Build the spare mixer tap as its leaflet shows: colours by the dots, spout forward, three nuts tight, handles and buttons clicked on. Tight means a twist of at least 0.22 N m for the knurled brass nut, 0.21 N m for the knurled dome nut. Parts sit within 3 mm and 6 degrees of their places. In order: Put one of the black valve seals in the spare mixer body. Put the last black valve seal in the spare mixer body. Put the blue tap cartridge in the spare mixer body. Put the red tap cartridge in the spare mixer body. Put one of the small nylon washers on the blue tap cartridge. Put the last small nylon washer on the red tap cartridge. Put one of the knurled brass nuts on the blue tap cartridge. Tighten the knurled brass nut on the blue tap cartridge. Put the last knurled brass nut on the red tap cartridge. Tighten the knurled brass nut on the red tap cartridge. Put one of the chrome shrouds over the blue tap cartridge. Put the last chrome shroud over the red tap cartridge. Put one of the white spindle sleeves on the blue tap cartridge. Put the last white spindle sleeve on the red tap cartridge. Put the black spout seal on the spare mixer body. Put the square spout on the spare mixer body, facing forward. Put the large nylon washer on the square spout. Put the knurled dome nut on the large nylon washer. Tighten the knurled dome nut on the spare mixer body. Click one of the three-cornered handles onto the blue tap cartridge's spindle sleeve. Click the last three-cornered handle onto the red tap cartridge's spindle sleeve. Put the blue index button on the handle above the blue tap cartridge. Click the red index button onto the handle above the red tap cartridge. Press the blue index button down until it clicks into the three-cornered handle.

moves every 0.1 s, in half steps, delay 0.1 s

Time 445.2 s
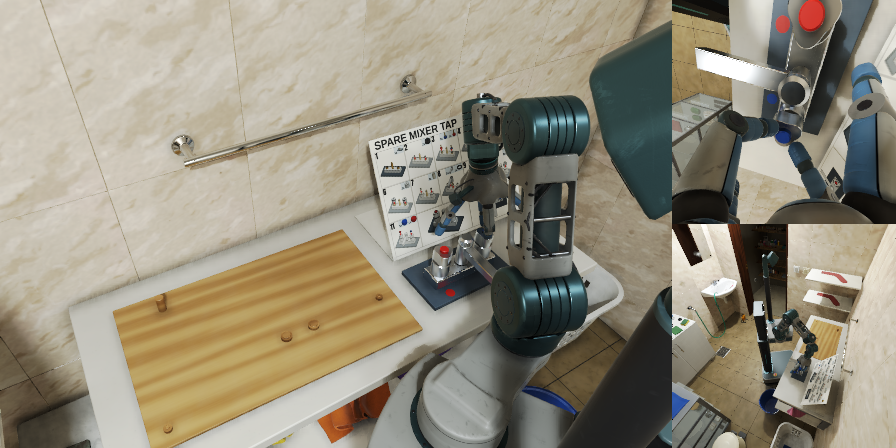C542 R589699471522597492508507599024t500478657i606500652m500521658r398500653e577601414

R512486496511500529500i513500490r484500489
R510490497511500529500i511500491m500501500r488500491e551498465
R506496498507500520500i507500494r492500494
R503498498503500510500r495500496
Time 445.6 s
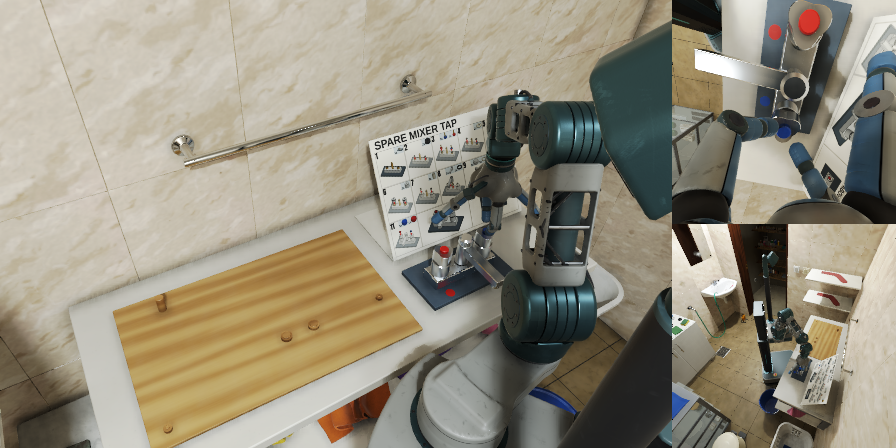C542 R590696471504600499507501600026t500478657i619500642m500523658r382500643e586599407

Rt500499501i502500498
Rr499500499
Ri501500499
hold
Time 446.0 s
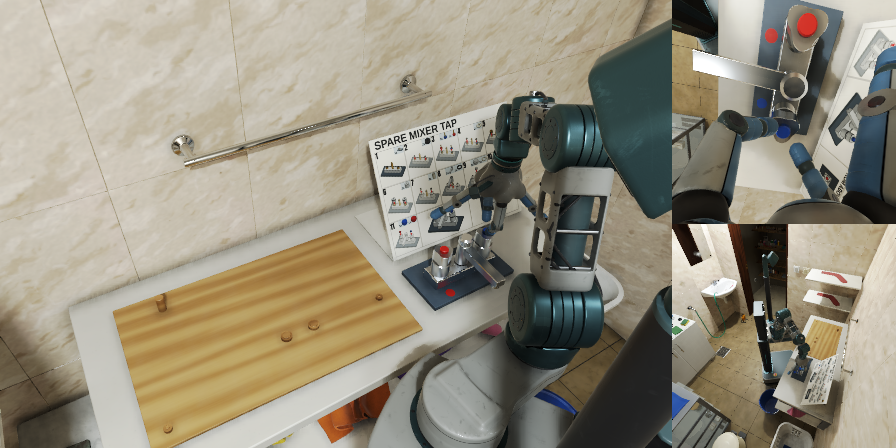C542 R590696471500600500507500600027t500477658i623500639m500523658r376500639e588599406

Rt500506500i501500499m500495500
hold
Rt500506500m500495500
R500500500t500506500m500495500
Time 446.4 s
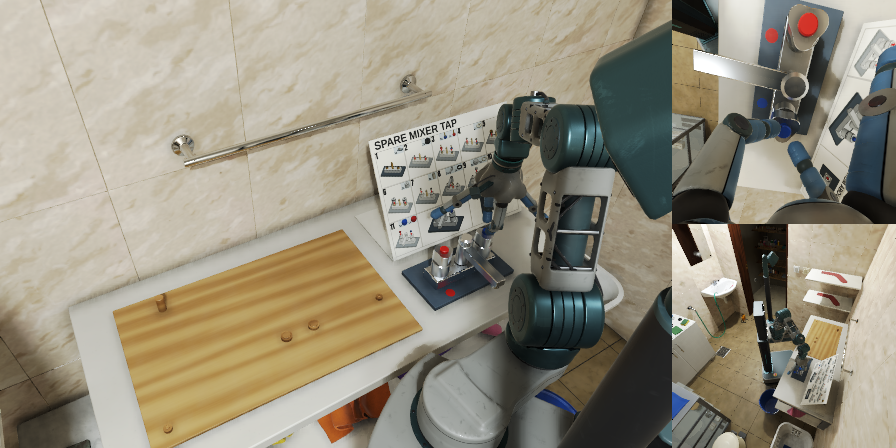C542 R590696471500600500507500600018t500482658i624500638m500519658r376500638e588599406

Rt500506500m500495500
Rt500506500m500495500
Rt500506500m500494500
R500500500t500506500m500494500
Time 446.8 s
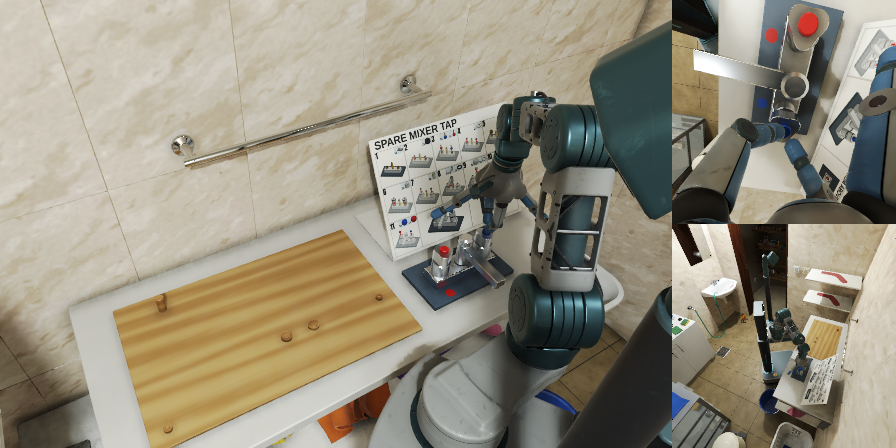C542 R590696471500600500507500600006t500489658i624500638m500514658r376500638e588599406

Rt500505499m500494499
Rt500502499m500498499
Rt500505497i499500501m500493496r501500500
Rt500509495i496500503m500487493r504500503
R500502500t500513493i493500506m500481489r507500506
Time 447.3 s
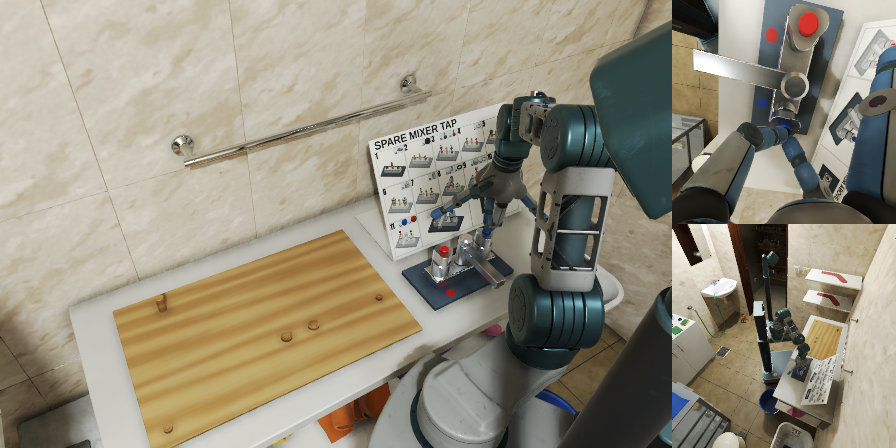C542 R590696471500600500507500600000t500493658i624500638m500509657r377500639e588599406

R500508500i493500506r507500505
R500512500t500512493i493500505r507500505
R500514500i493500505r507500505
R500510500i493500505r507500505
